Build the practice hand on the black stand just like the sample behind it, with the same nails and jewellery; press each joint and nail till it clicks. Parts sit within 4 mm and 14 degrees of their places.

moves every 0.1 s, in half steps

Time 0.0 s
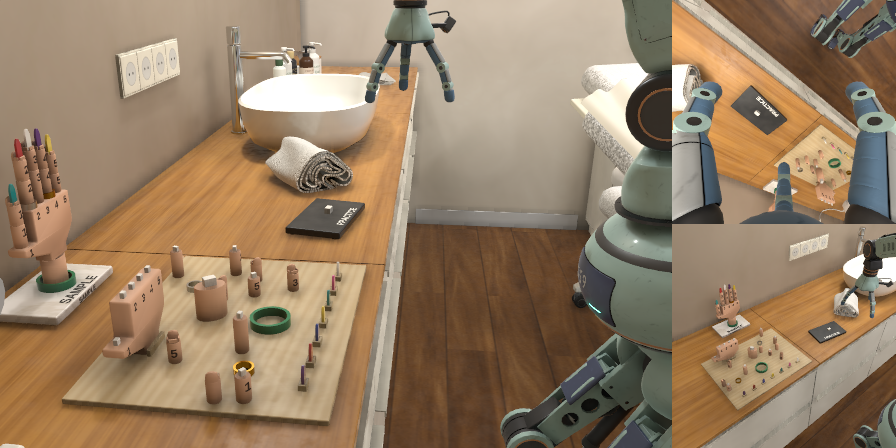C521 R535555561501600500500500400142t500418647i571541647m429541647e602462515

hold
B504499499
B514497495
B527494491
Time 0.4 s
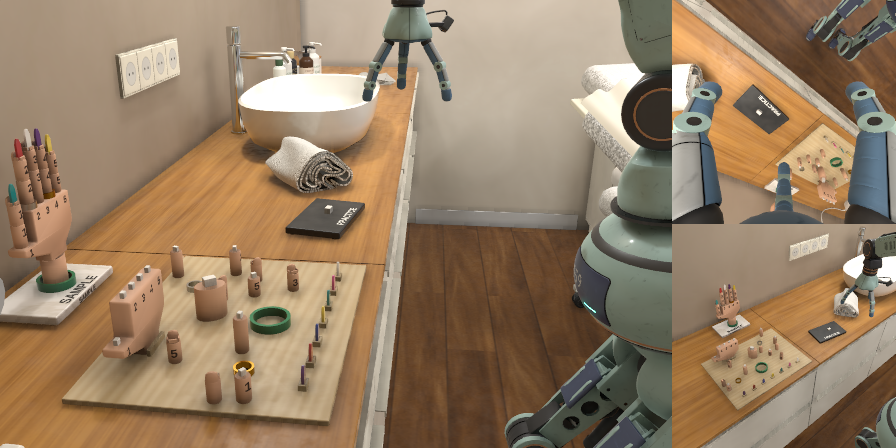C521 R533554563500600500499500400142t500418647i571541647m429541647e599462516

B540491487
B550489484
B557487481
B558486481
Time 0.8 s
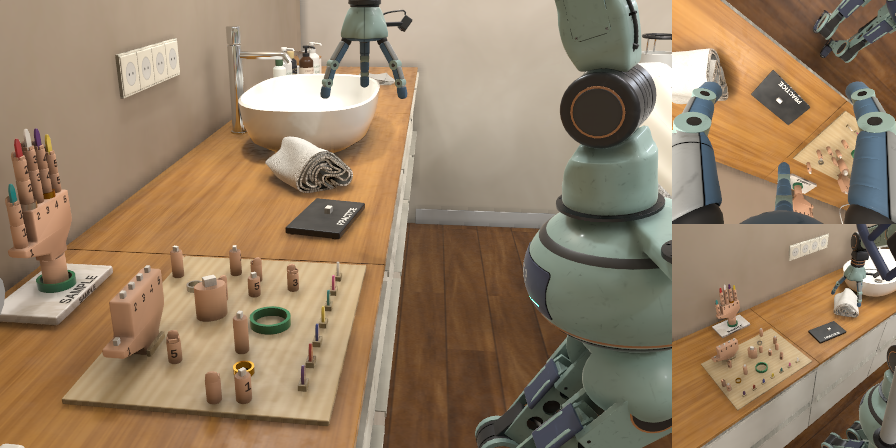C521 R512555573500600500494500400142t500418647i571541647m429541647e579462522

B557486481
B552488483
B546490485
B534492488
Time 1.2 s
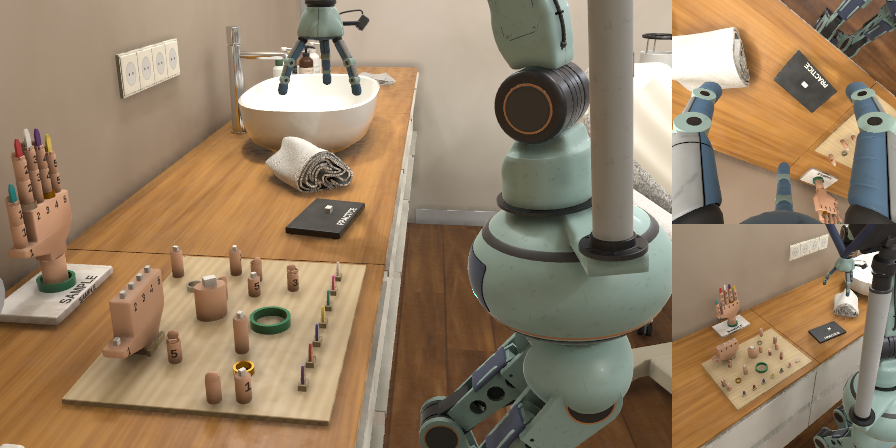C521 R493555584501600500489500401142t500418647i571541647m429541647e557462530

B522495492
B509498497
hold
hold
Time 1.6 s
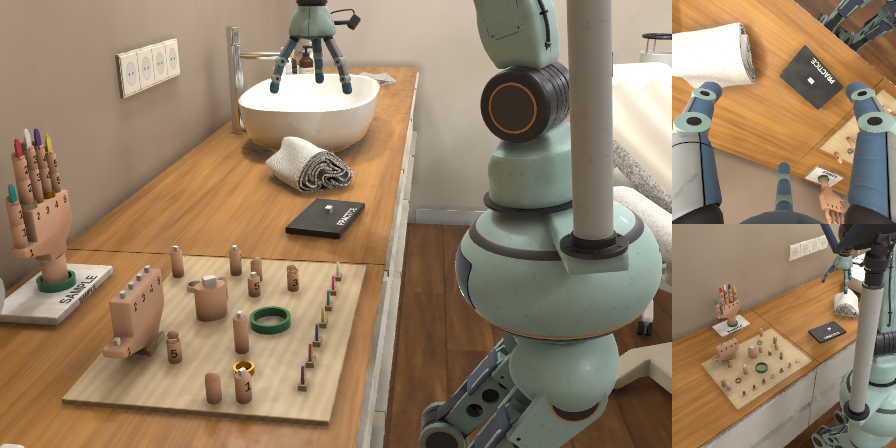C521 R491555586500600500488500401142t500418647i571541647m429541647e552462532

B501500500
hold
hold
hold
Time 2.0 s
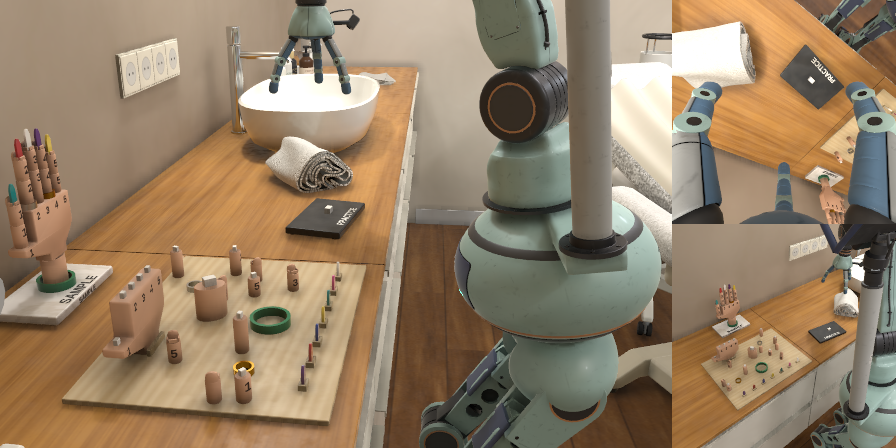C521 R491555586501600500488500401142t500418647i571541647m429541647e551462532

hold
hold
hold
hold
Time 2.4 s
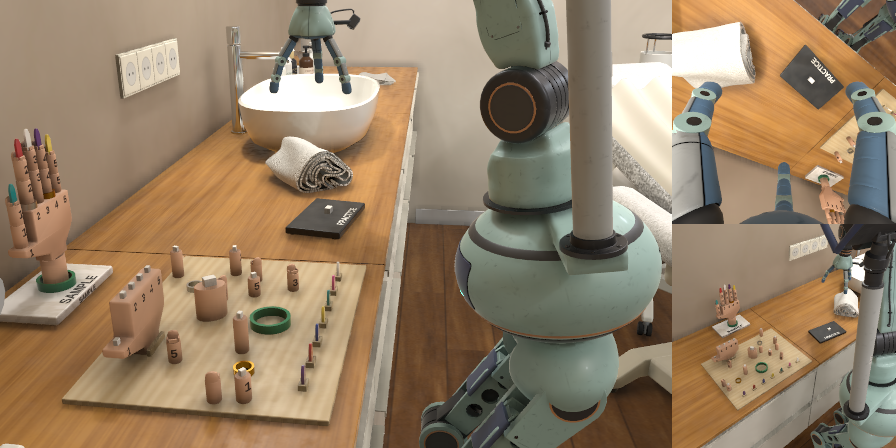C521 R491555586500600500488500401142t500418647i571541647m429541647e551462532

hold
R499500498
R497498493
R496498484500502500500
R495498478500504500500t500505500i495497500m505497500
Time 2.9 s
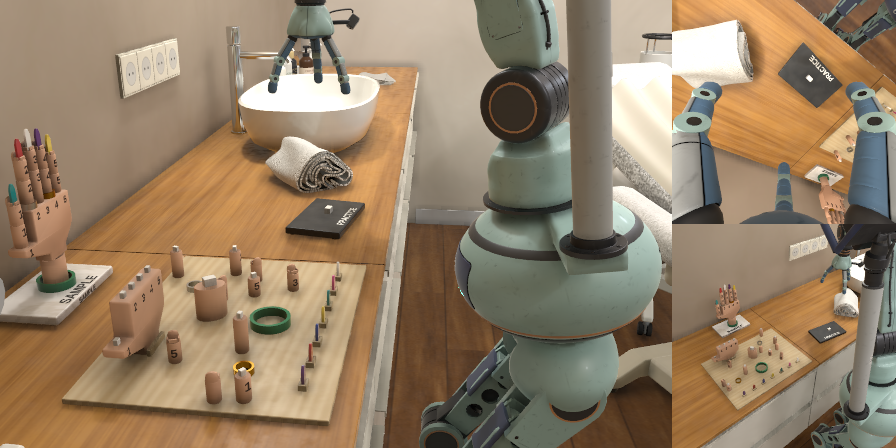C521 R490555584500600500487500401142t500418647i571541647m429541647e552462531

R494498470500506500500t500512500i490494500m510494500
R490500461500508500500i490494500m510494500
R487504453500510500500t500509499i491495499m509495499
R485506450498512501500t500506500i491495500m509495500
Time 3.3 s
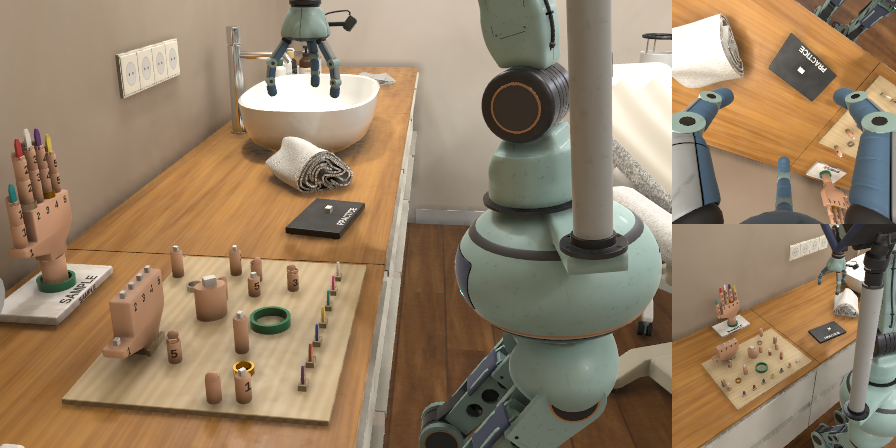C521 R488555575500600501481501402119t500432647i558533647m442533647e553461528

R484508442498516501500t500506500i490495500m510495500
R482510436500518500500t500506500i490494500m510494500
R482514432500520500500t500507500i490494500m510494500
R481516430499524503500t500508500i490494500m510494500
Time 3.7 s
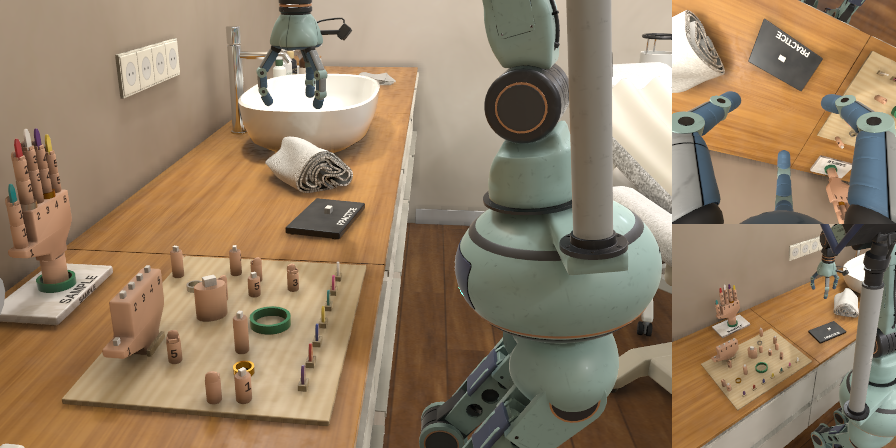C521 R484558561500600501466501406095t500440647i546527647m454527647e555460525

R480518426499526503500t500508500i490494500m510494500
R478518422498528501500t500508500i490494500m510494500
R479520418497532499500t500508500i496498500m504498500
R478522416498534501500t500509500i495498500m505497500
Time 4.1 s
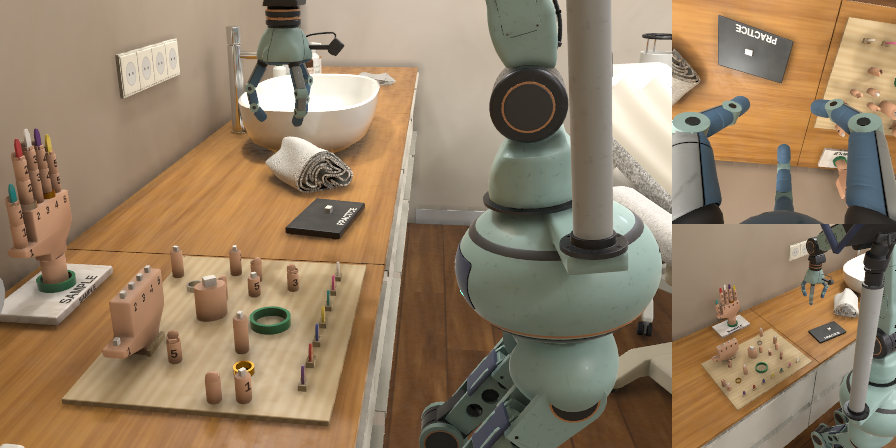C521 R479562543500600501446501416074t500450647i537521647m463521647e554460523

R477524414498536501500t500511500i497498500
R476526412498538501500t500504500i493496499m507496499
R476528412498538501500t500516496i477487492m523487492
R477528414498538501500t500505499i495497499m505497499
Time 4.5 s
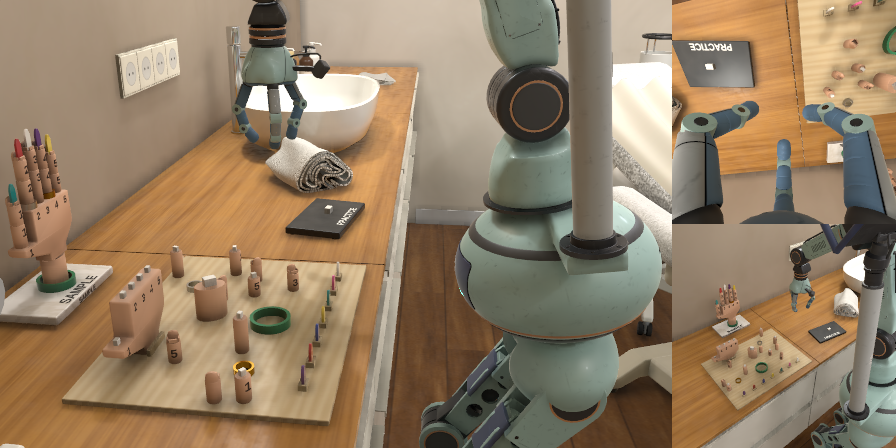C521 R473568524500600501424501435044t500464645i523514644m477513644e550462521

R476528412496538502500t500502500i506503501m494503501
R476528412496538502500t500496502
R474528413498538501500
R476528417498536501500
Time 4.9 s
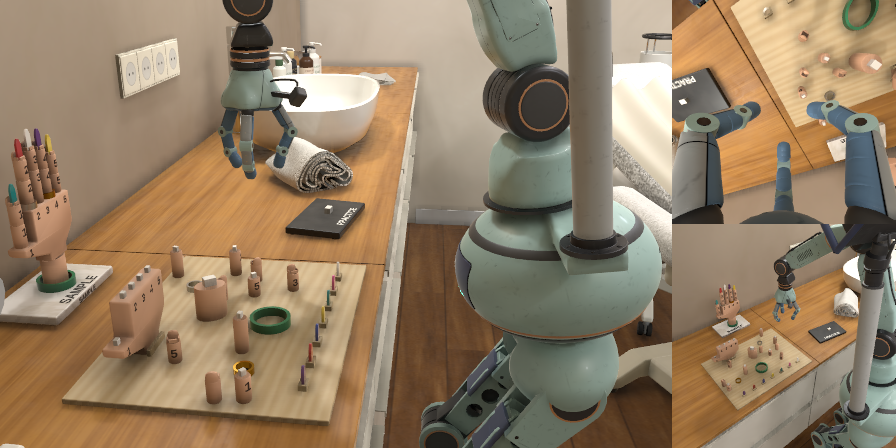C521 R468574505500600501409500459061t500461647i533519646m467519646e542465517

R477528419498532501500
R477528421498530501500
R478528422498530501500
R480528426498528501500
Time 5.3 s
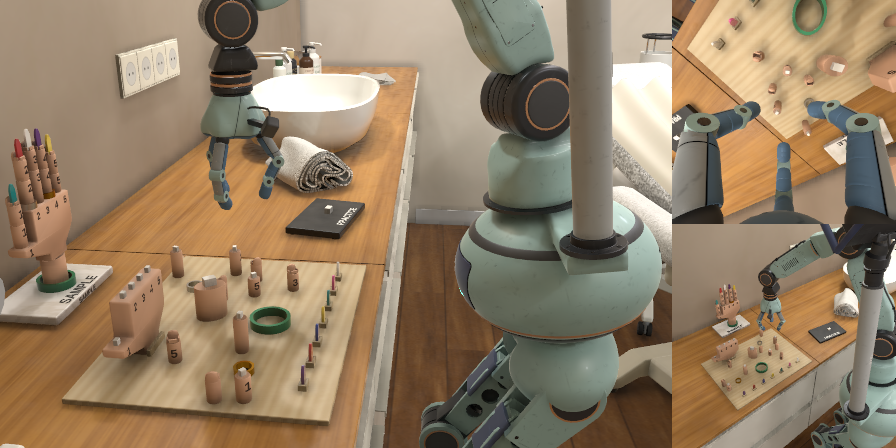C521 R463580488500600501402500482062t500461647i534519646m466519646e533469511

R482526432498522501500
R483524438498520501500
R484522442498518501500
R486522447498514501500
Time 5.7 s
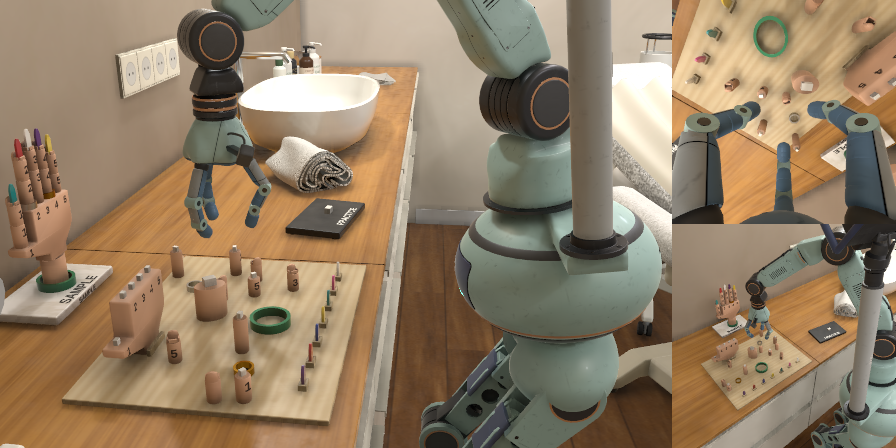C521 R459585474500600501400500496062t500461647i534519646m466519646e527474504

R486520452498510501500
R487518458498510501500
R491516467498508501500
R494512476
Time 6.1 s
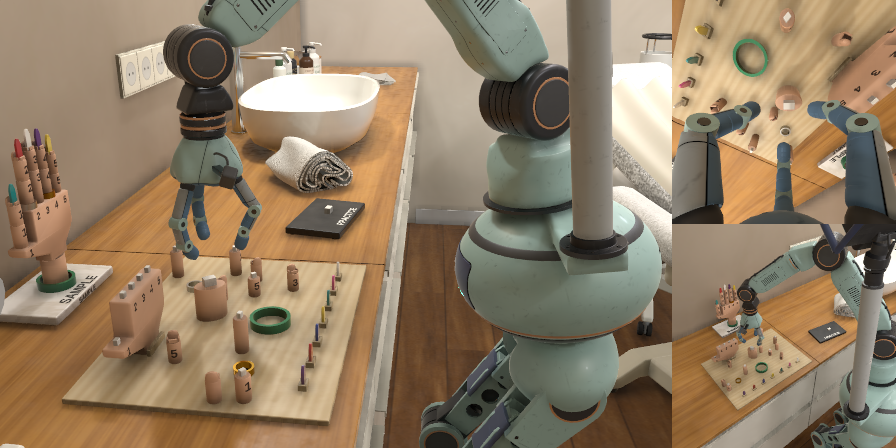C521 R457589465500600500400500503062t500461647i534519646m466519646e522479499

R497508484500502500500
R499504492500502500500
R498502496
hold
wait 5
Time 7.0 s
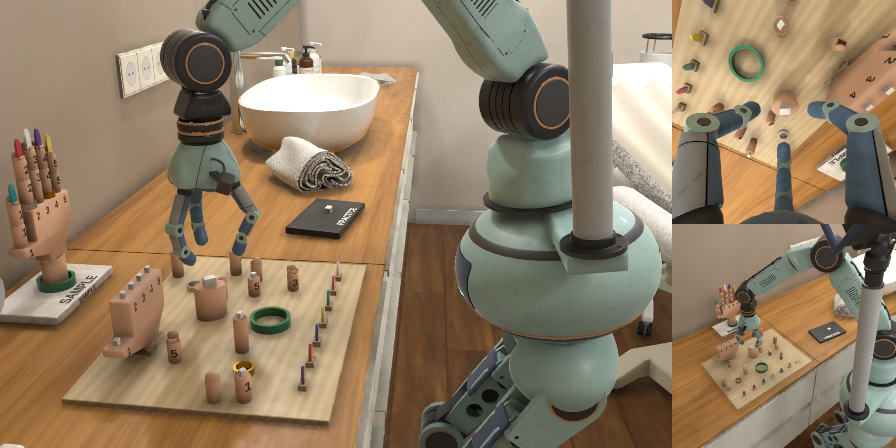C521 R457590464500600500400500504062t500461647i534519646m466519646e521480497

R498506501
R497514503
R495526504
R495536504500498500500
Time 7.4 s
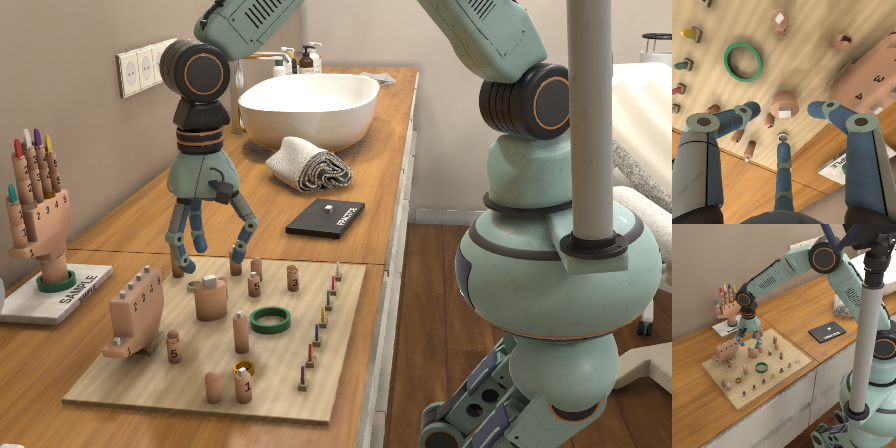C521 R456594464500600500400500504062t500461647i534519646m466519646e520481497

R495544504
R498548505500498500500
R497544503
R498538501
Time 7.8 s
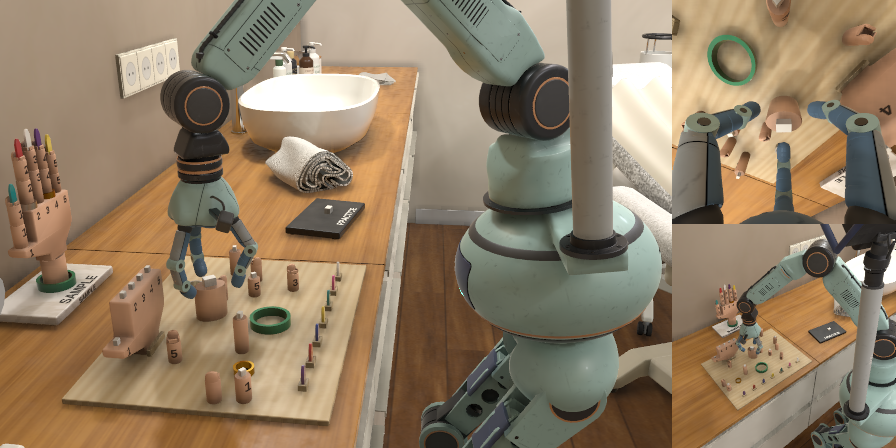C521 R455604465500600500400500503062t500461647i534519646m466519646e515485495

R500526500
R501516502
hold
R500502500
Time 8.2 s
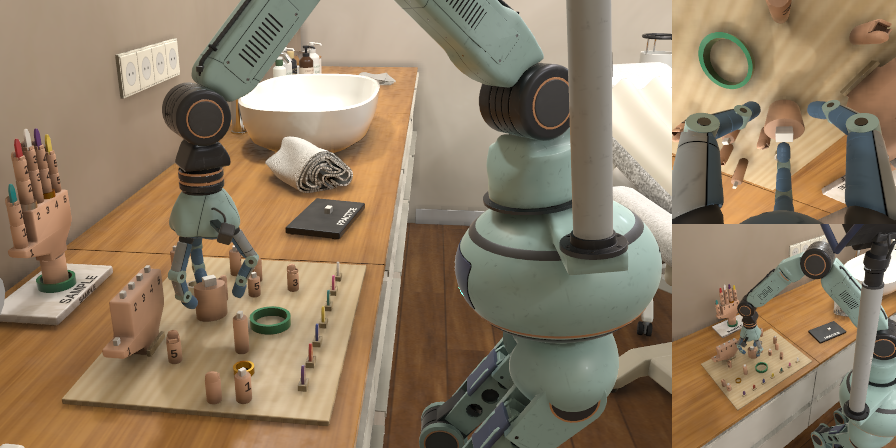C521 R455607465500600500400500503062t500461647i534519646m466519646e514487495

Rt500505500i496498500m504498500
hold
Rt500505500
Rt500505500i496498500m504498500
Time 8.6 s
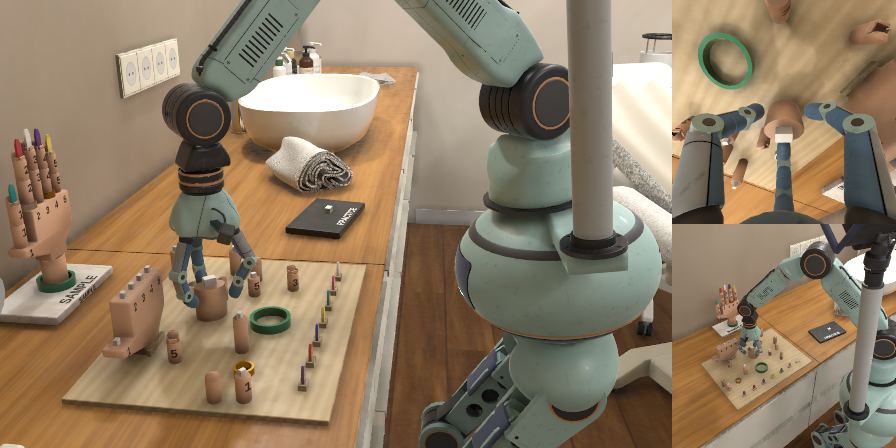C521 R455607465500600500400500503053t500467647i530517646m470517646e514487495

Rt500505500
Rt500505500i496498500m504498500
Rt500505500i497498500m504498500
Rt500505500i497498500
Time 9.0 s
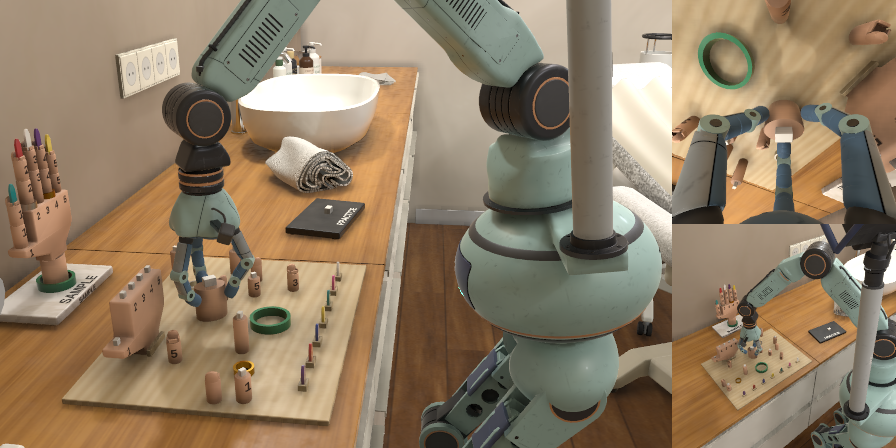C521 R455607465500600500400500503042t500473647i526515646m474515646e514487495

Rt500505500i497498500m503498500
Rt500499500i497498501m503498501
Rt500498500i497498501m503498501
Ri496498500m504498500
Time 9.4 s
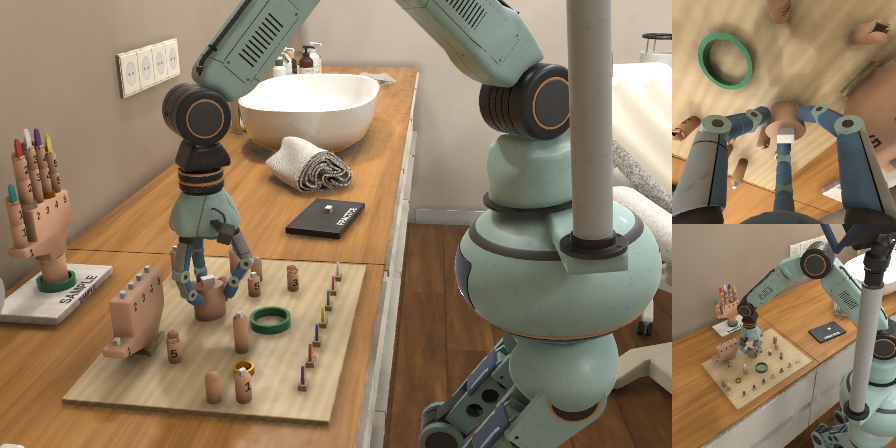C521 R455607465500600500400500503037t500473647i524513647m477513647e514487495

Ri500500499m505497500
Rt500506498i492496497m507496497
Rt500517493i478488489m521488489
Rt500526487i466481479m532482478
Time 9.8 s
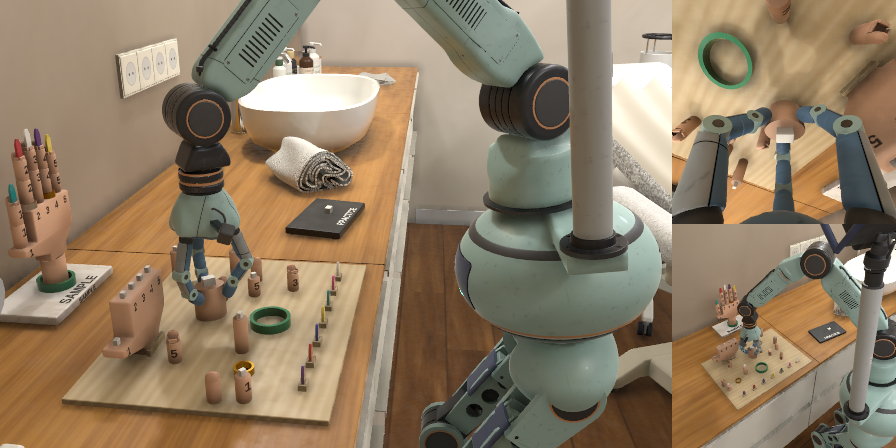C521 R455607465500600500400500503032t500476646i522512646m479511646e514487495

Rt500528485i464480475m535481474
hold
Rt500526486
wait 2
R500492500
R503484501
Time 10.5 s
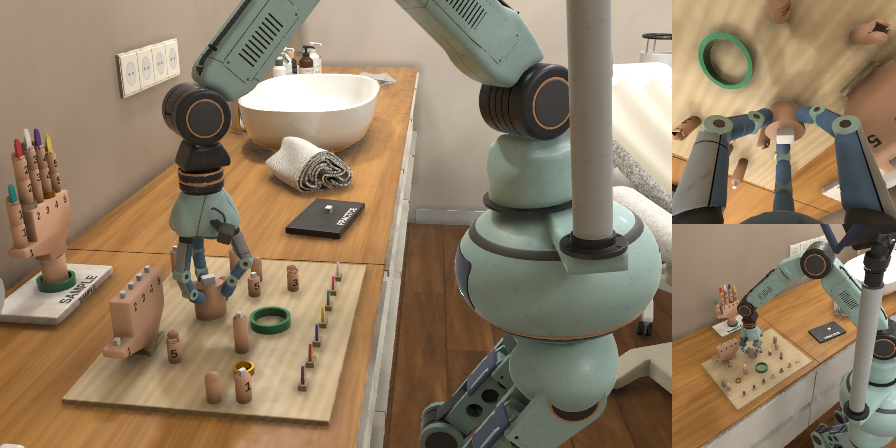C521 R455607465500600500400500503031t500477645i521511646m480511646e514487495

R511470506500498500500
R521456515500494500500
R535444533500492500500
R545442550500488500500i464482475
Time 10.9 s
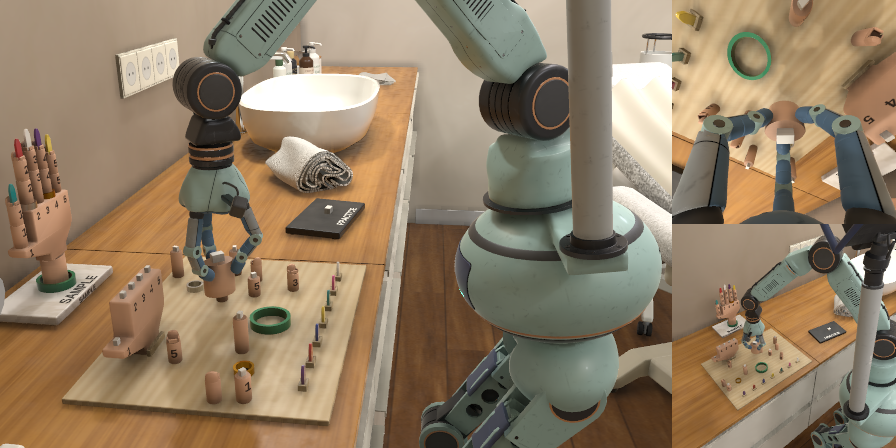C521 R460598469499600500400499499031t500477645i521511646m480511646e521480499

R551450570500484500500
R555462583501482497500
R553472595501480497500
R552480602502478499500
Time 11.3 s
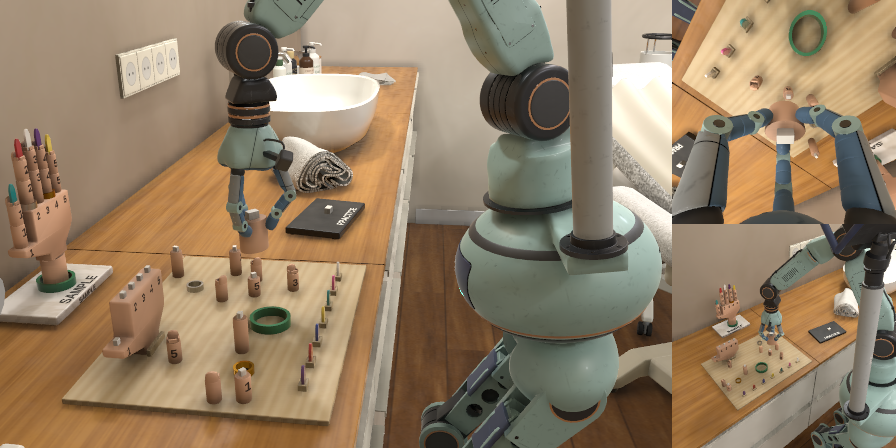C521 R471589486499600500401499485031t500477645i521512646m480511646e534469509

R551488606502476499500
R549492605502474499500
R546496609502474499500
R543500608502474499500
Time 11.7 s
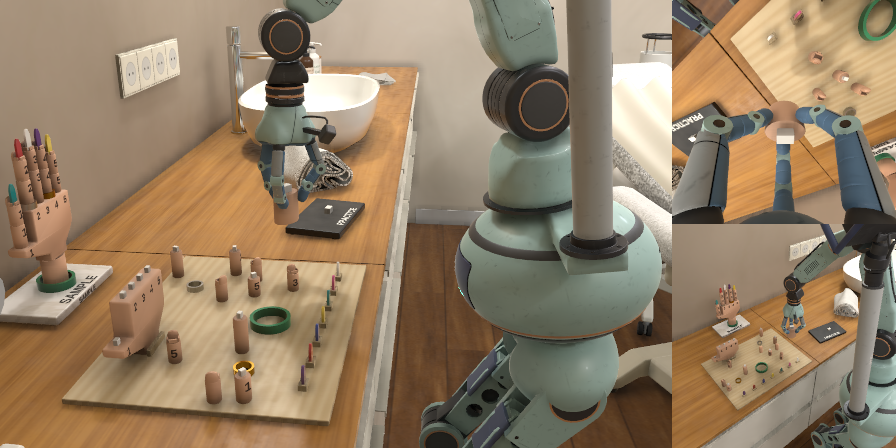C521 R482587510499600499406499467031t500477645i521512646m480511646e545463518

R540504607503476497500
R540508611504476498500i464482475m536482475
R538510610502476499500
R538512610502476499500
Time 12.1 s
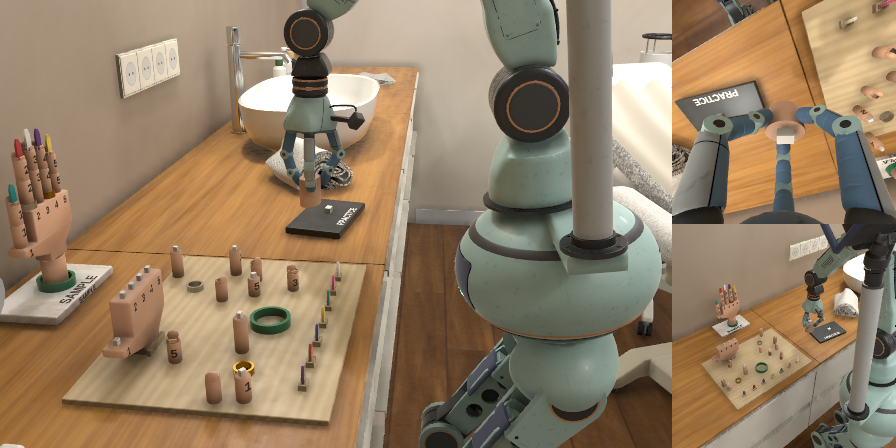C521 R491588533500600499414499450031t500477645i521512646m480511646e550462523

R530514607502478499500
R527516606504482498500
R520520598504486498500
R513522588502486499500
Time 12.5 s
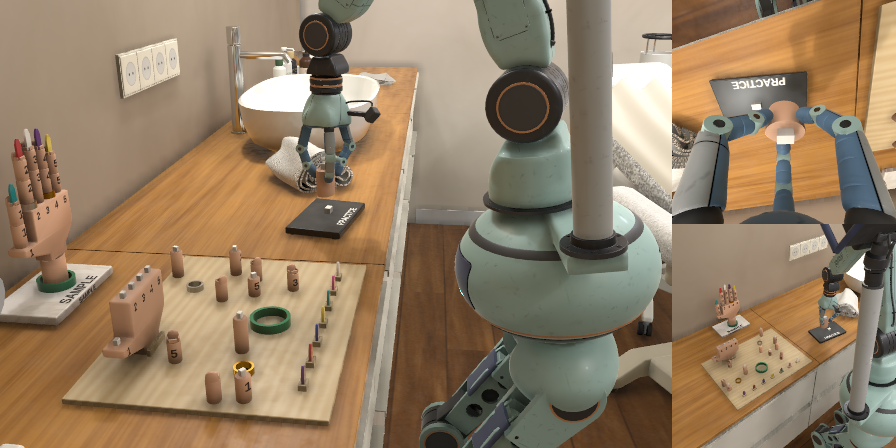C521 R497591556500600499422499438031t500477645i521512646m480511646e548463529

R503520568502490499500
R498518551504494500500
R495514530
R495508515502498499500
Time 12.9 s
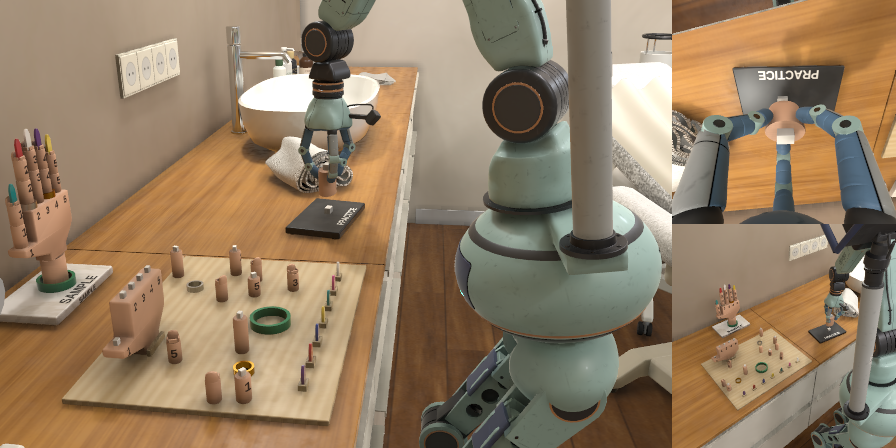C521 R498595567500600500425500434031t500477645i521512646m480511646e543466534

Ri463483474m536483474
hold
R498500501
hold
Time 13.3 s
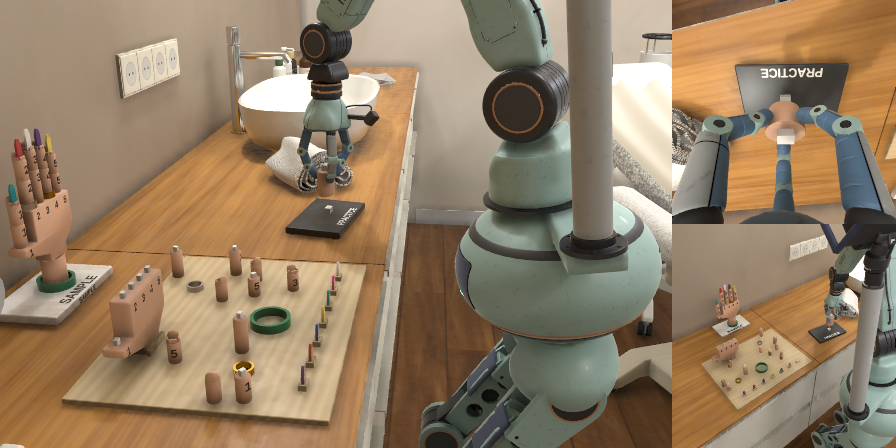C521 R497596568500600501425500433031t500478645i521512646m480511646e542466535

hold
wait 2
R502502499
R502506499t499524487m536483475
R502510499498498501500
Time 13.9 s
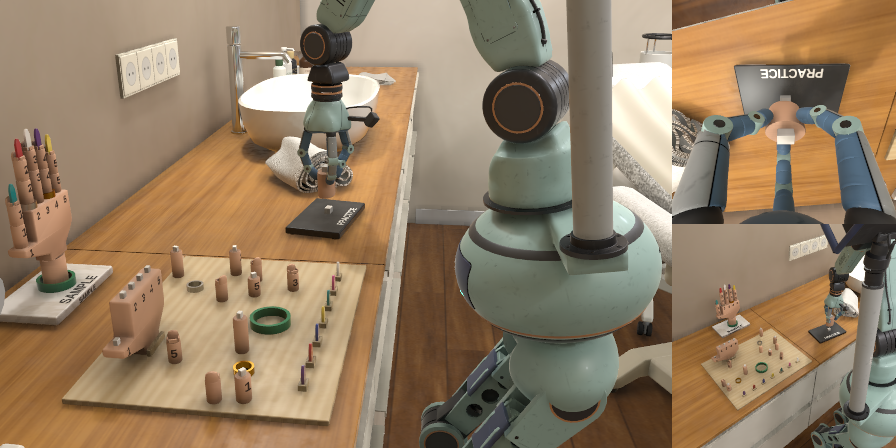C521 R497597568500600500426500433031t500478645i521512646m480511646e542466535

R504514498
R506516498498498501500
R506516498
R502518499
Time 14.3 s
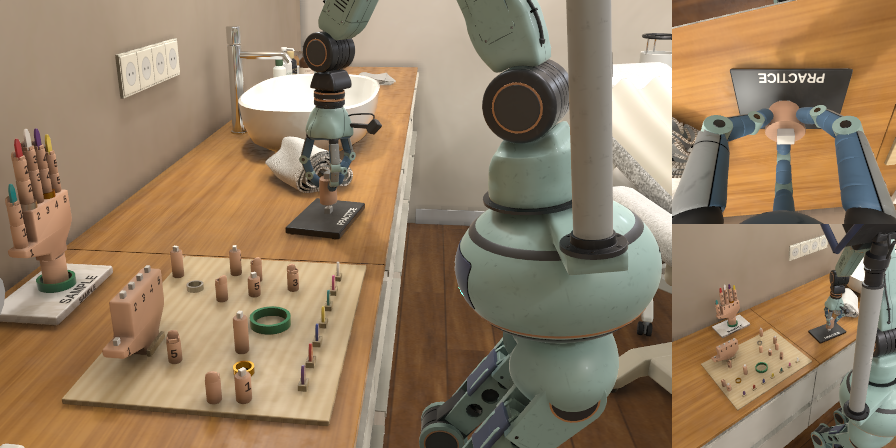C521 R498600567499600499426499432031t500478645i521512646m480511646e540467536

R502520499500498500500
R500518500
R500518500
R500520500
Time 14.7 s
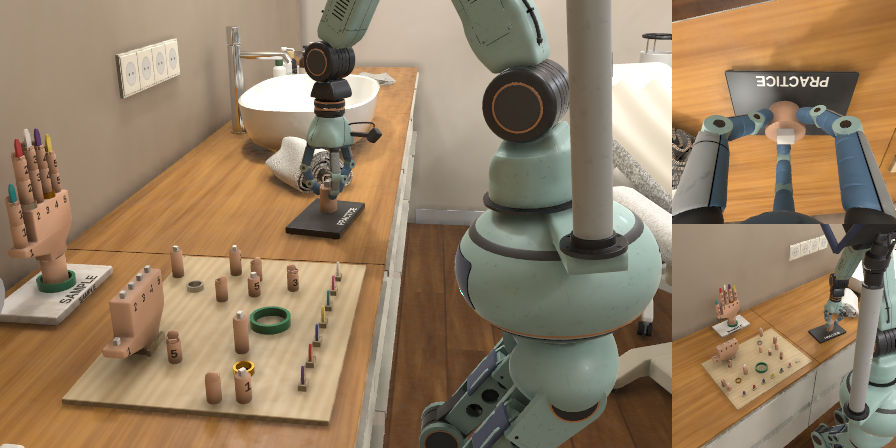C521 R498605567500600499427499432031t500478645i521512646m480511646e537469538

R500520500
R500520500
R500526500
R500530500t500525486i466480476m534481475
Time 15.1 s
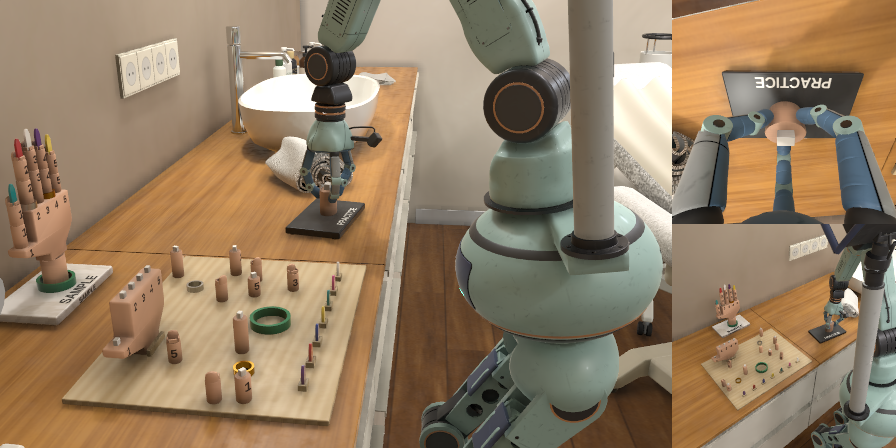C521 R498606567499600499427499432030t500478644i521512645m480512645e536470539

R500532500
R500528500
R499520498
R498508496t500523488m533480478
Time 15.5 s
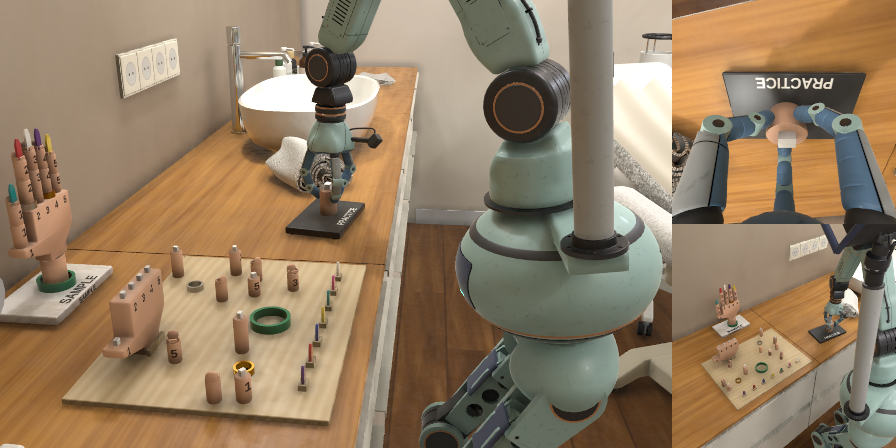C521 R498606567499600500427499432029t500479643i522508645m480512644e535470539

R499498498
R499494498
R499490498
hold
